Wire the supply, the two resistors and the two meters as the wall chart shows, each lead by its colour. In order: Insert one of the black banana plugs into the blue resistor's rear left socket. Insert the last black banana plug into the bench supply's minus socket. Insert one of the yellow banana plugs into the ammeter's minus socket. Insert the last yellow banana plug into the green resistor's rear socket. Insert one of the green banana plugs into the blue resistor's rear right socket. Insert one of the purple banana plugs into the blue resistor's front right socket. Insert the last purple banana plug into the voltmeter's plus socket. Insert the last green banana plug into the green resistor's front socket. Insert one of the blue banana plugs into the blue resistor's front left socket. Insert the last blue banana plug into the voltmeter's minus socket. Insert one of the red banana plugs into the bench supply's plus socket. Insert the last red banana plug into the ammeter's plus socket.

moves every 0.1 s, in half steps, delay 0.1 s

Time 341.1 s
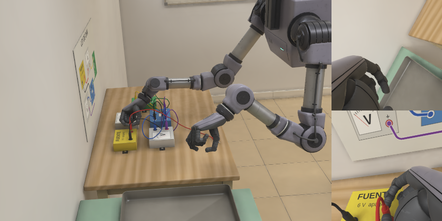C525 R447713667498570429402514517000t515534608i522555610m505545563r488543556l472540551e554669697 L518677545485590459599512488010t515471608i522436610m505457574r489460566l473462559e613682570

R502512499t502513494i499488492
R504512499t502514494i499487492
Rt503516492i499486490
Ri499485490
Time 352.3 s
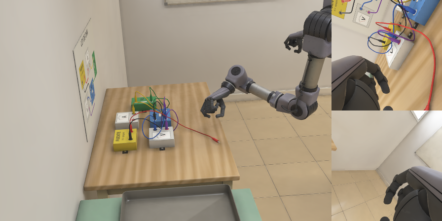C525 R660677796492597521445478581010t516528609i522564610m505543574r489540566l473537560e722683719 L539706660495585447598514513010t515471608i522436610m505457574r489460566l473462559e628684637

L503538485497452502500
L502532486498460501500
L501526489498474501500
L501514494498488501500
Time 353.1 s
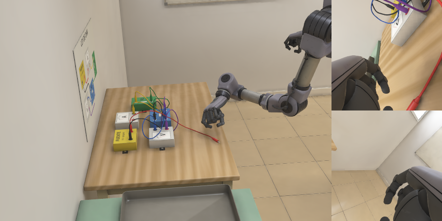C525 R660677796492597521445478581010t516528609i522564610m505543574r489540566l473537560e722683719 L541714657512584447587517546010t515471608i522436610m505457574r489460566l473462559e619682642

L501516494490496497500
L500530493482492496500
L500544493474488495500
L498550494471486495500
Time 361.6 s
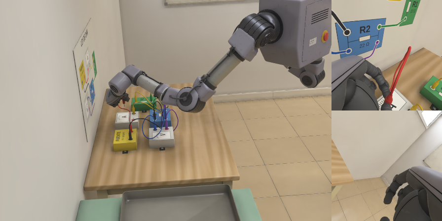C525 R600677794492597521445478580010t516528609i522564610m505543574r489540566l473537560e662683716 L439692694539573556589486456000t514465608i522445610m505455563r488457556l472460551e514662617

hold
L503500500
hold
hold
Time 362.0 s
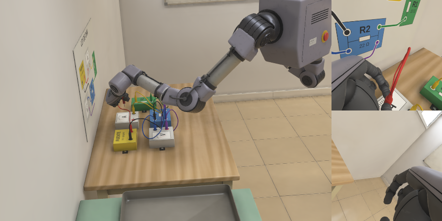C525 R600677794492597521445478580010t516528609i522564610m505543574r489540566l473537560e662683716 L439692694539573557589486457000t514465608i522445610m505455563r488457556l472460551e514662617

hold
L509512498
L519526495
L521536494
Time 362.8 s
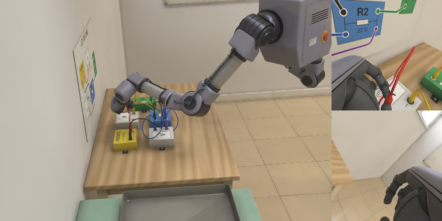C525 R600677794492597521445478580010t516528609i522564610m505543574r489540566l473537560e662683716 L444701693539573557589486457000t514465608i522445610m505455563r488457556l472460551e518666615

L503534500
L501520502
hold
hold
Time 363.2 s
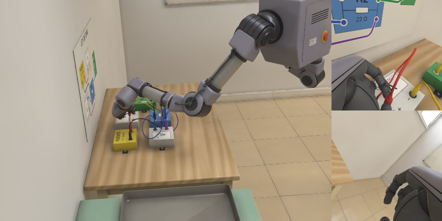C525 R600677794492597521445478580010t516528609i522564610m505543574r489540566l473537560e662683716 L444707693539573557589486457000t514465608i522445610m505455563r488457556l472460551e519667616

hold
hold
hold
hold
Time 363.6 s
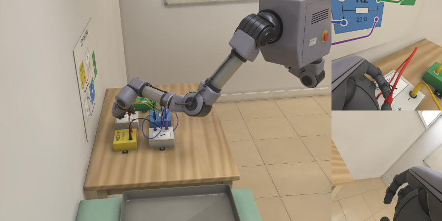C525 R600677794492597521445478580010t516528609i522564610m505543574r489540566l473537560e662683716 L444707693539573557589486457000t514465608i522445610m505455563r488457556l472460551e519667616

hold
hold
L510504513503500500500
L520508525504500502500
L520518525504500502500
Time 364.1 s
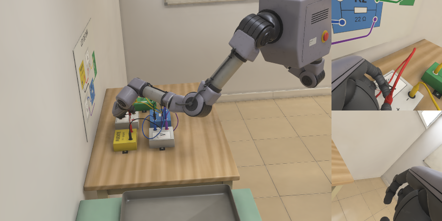C525 R600677794492597521445478580010t516528609i522564610m505543574r489540566l473537560e662683716 L445707695539572557589487456000t514465608i522445610m505455563r488457556l472460551e520667616

L511522517503500500500
L504516505503500500500
hold
hold
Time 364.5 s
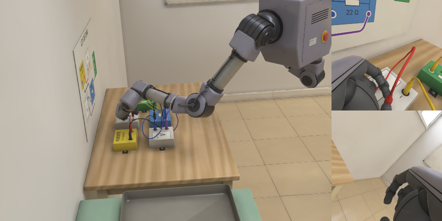C525 R600677794492597521445478580010t516528609i522564610m505543574r489540566l473537560e662683716 L448711698538571559589488456000t514465608i522445610m505455563r488457556l472460551e522669619

hold
L500502503
L500504503
L500504503
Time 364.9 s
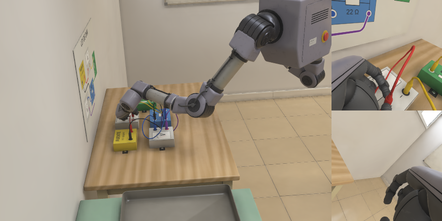C525 R600677794492597521445478580010t516528609i522564610m505543574r489540566l473537560e662683716 L448711698538571559589488456000t514465608i522445610m505455563r488457556l472460551e523669619

L500506500
hold
hold
hold
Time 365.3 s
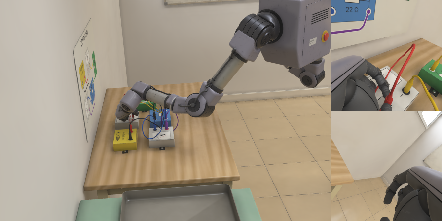C525 R600677794492597521445478580010t516528609i522564610m505543574r489540566l473537560e662683716 L448712698538571559589488456000t514465608i522445610m505455563r488457556l472460551e523669619

L500504500
L500510500
L500510500
L502510499t502491496i499509495
L502510499t502489496i499511494
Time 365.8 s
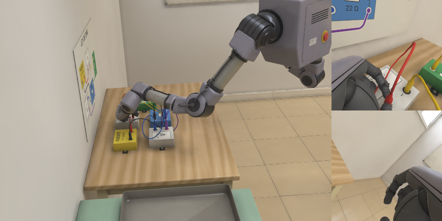C525 R600677794492597521445478580010t516528609i522564610m505543574r489540566l473537560e662683716 L447713698538571559589489456000t515466608i522445610m505455563r488457556l472460551e523669620

L502510499t502487495i499512493
Lt503486493i499513491
L502504499t503484492i499515490
Lt504482491i499516489
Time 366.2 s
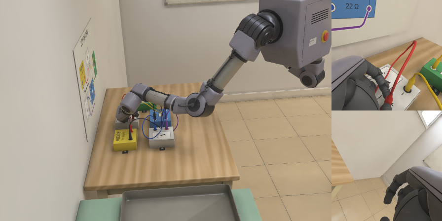C525 R600677794492597521445478580010t516528609i522564610m505543574r489540566l473537560e662683716 L447714698538571559589489456000t514466608i522446610m505455563r488457556l472460551e523669620

hold
Lt504483491
L500500500t503487494i499511492m500500502r500501502l500501502
L500498500t502497498i500500497m500501507r500503506l501502505
Lt501503500i501493500m500501507r500502506l501502507
Lt501505500i501492500m500500506r500502507
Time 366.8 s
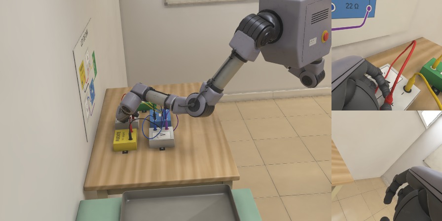C525 R600677794492597521445478580010t516528609i522564610m505543574r489540566l473537560e662683716 L448714698538571559589488456000t514465608i522445609m505456566r488458558l473461553e523669620

L499496498i501493501m500500505r500501506l500500504
L500492500497500500500i500497500m500500504r500500504
L503478500487502500500l500500501
L505466504480506500500t500496500i500502500
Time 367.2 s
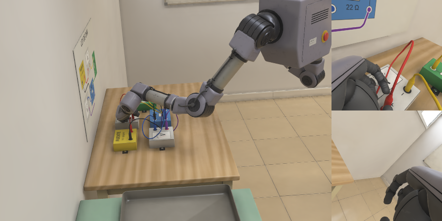C525 R600677794492597521445478580010t516528609i522564610m505543574r489540566l473537560e662683716 L447713698538572558589488456008t515470608i522436610m505456573r489460566l473462560e523669620

L504472502486506501500t500493500i499505500
L500490500494502499500t500495500
Li499505500
L500502500t500499500i499505500
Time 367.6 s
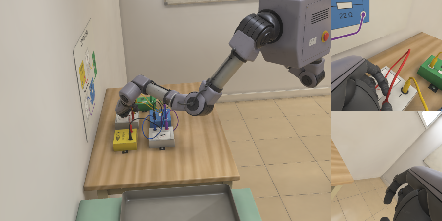C525 R600677794492597521445478580010t516528609i522564610m505543574r489540566l473537560e662683716 L448708698540577550588484455001t515465608i522441610m505456574r489460566l473462560e522669622

Lt500498500i499505500
L502504499t500497500i499505500
L500504500t500497500i499505499
L500506500t500496500i499505499
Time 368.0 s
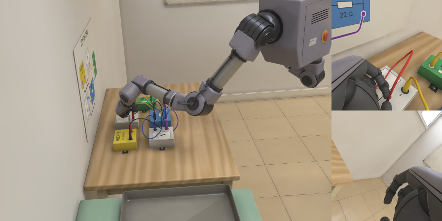C525 R600677794492597521445478580010t516528609i522564610m505543574r489540566l473537560e662683716 L448709698540577550588484455000t515463608i521447610m505456574r489460566l473462560e522668622

L500510500t500496500i500505499
L502516499t500501500
L504522499t501496498i500504498r500500499
L508524497t501488494i499510493m500500497r500500497l500500498
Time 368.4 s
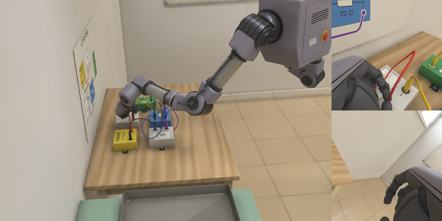C525 R600677794492597521445478580010t516528609i522564610m505543574r489540566l473537560e662683716 L448710698540577550588484455000t516462609i521450610m505456574r489460566l473462560e522668622

L511528494t503481490i499515488
L514532495t503480489i499516487m500500497r500500497l500500497
L514530495i499516488m500500497r500500497
L515534493m500500497r500500497l500500498
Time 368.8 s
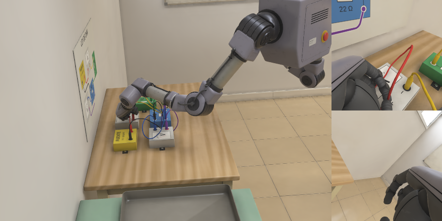C525 R600677794492597521445478580010t516528609i522564610m505543574r489540566l473537560e662683716 L448712698539577551588485455000t517461607i521451607m505456571r489460563l473462557e523669622

L515536493t501481491m500500497r500500497l500500498
Li499515490m500500497r500499497l500500498
Lm500500497l500500498
Lm500500497r500499497l500499498
Lm500500497l500499498
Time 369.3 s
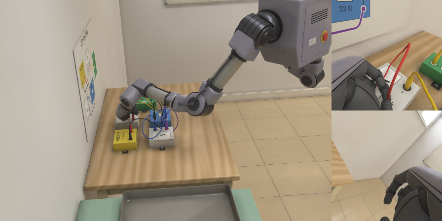C525 R600677794491597521445478580010t516528609i522564610m505543574r489540566l473537560e662683716 L448713698539577551588485455000t518461606i521452607m505456566r488459558l473462554e523669622

L515530493
L509516495t500488496i499508495m500500501r500500502l500500501
L502500499t499500501i501495501m500500506r500501505l500501504
L502498499t498509502i501486502m500502508r500501505l500502506
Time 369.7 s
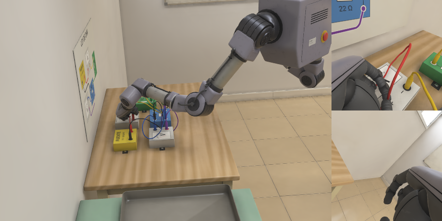C525 R600677794492597521445478580010t516528609i522564610m505543574r489540566l473537560e662683716 L448712698539577550588485455000t517461606i521451607m505456564r488458557l473461553e523669622

L500498497t499511502i502485502m500501507r500501506l500501505
L490486487t499511502i501488502m500499505r500501505l500500503
L479468479500502503500t500504501i501496501
L476454476495508514500
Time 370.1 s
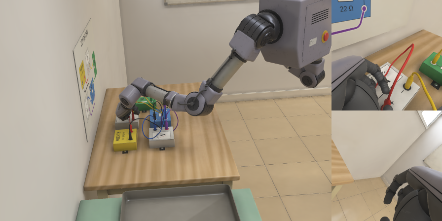C525 R601677794492597521445478580010t516528609i522564610m505543574r489540566l473537560e662683717 L448711697540577550588483455010t516471608i522436609m505457573r489460564l473463559e521668622

L487446480491516525500t500499500i500501500
L504442482487522535500
L519444483486524541500t500501500i500499500
L537450482485526542500t500502500i500498500
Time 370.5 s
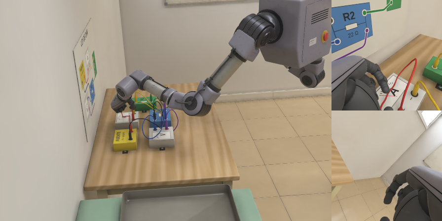C525 R600677794492597521445478580010t516528609i522564610m505543574r489540566l473537560e662683717 L444700692531585542585495447011t515472609i522435610m505456574r489460566l473463559e520667616

L546460485485526539500
L552464485485528542500t500504500i500496500
L552466485485526542500t500501500i500499500
L552466485486526541500t500504500i500496500
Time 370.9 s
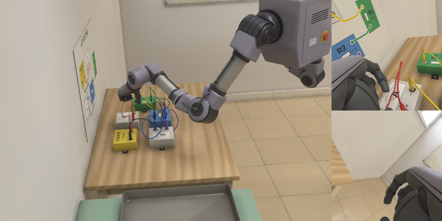C525 R600677794492597521445478580010t516528609i522564610m505543574r489540566l473537560e662683717 L452691688508596527572513431015t515474609i523433610m505456574r489460566l473463559e526671608

L550470487485526539500t500502500i500499500
L552472485483526541500t500505500i500496500
L553474484485526542500t500501500i500499500
L553474484486526541500t500504500i500496500
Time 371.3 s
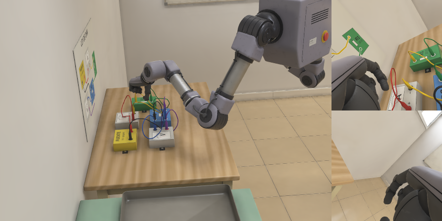C525 R600677794492597521445478580010t516528609i522564610m505543574r489540566l473537560e662683716 L462684684482597516552523418020t515478609i523430610m505456574r489460566l473463559e534674602

L551474484485526539500t500501500i500499500
L549474485485526539500t500504500i500496500
L546476487485524537500t500506503i500494503
L540478489489518529500
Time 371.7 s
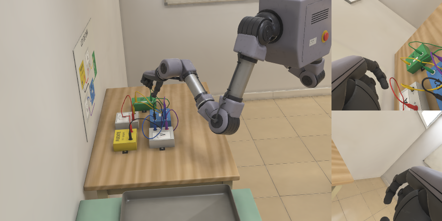C525 R600677794492597521445478580010t516528609i522564610m505543574r489540566l473537560e662683716 L472678681456589512527526407024t515481609i523426610m505456574r489460566l473463559e544678597

L531482491492512519500t500504502
L515490493496506508500i500499500
hold
L498500501500500500500
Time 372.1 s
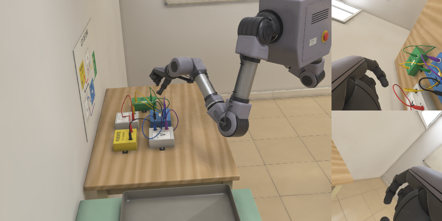C525 R600677794492597521445478580010t516528609i522564610m505543574r489540566l473537560e662683716 L479674679444582511514523404033t515487611i524421613m505456574r489460566l473463559e551679596

hold
hold
hold
hold
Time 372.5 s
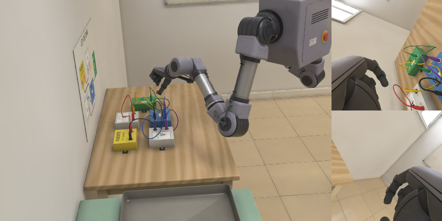C525 R600677794492597521445478580010t516528609i522564610m505543574r489540566l473537560e662683716 L479674679444582511514523404033t515487611i524421612m505456574r489460566l473463559e551680596

hold
hold
hold
hold
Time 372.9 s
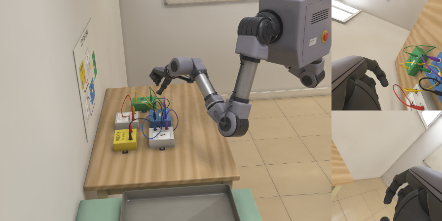C525 R600677794492597521445478580010t516528609i522564610m505543574r489540566l473537560e662683716 L478674679444582511514523404033t515487611i524421612m505456574r489460566l473463559e551680596

hold
hold
hold
hold
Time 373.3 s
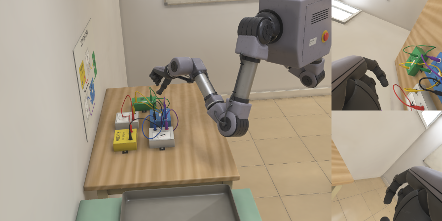C525 R600677794492597521445478580010t516528609i522564610m505543574r489540566l473537560e662683716 L478674679444582511514523404033t515487611i524421612m505456574r489460566l473463559e551680596

done
